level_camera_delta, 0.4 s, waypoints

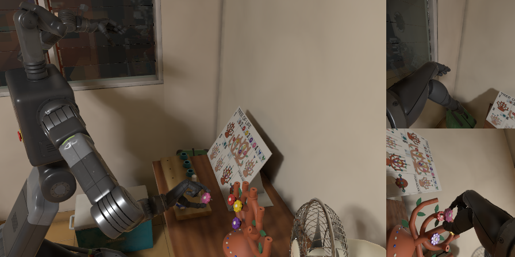R 47 783 912, 94 33 -4, 27 -68 68, 22, tips 15 20 124, 15 69 125, 7 45 63, -10 43 56, -22 42 51. L -330 395 1535, 75 66 0, -28 31 -91, 96, tips 15 12 123, 21 -106 124, 4 -106 125, -13 -107 122, -28 -104 102. Base. Camera 971, 0 49 87, 100 -1 0

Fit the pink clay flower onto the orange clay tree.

R569487374519528488485t500509498i501492498m500500500r500500500l500500500 L500500500500500500500 B500500500
